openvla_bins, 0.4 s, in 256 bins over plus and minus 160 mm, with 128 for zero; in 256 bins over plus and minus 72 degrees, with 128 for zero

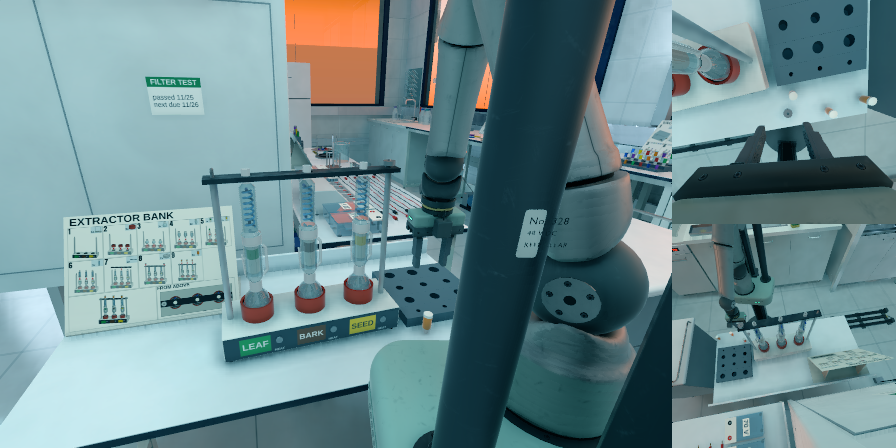R 211 83 745, -2 92 39, 99 -5 15, 52. Base. Camera 569, 1 -93 -36

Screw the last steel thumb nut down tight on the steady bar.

136 206 140 126 99 115 121 128 128 128
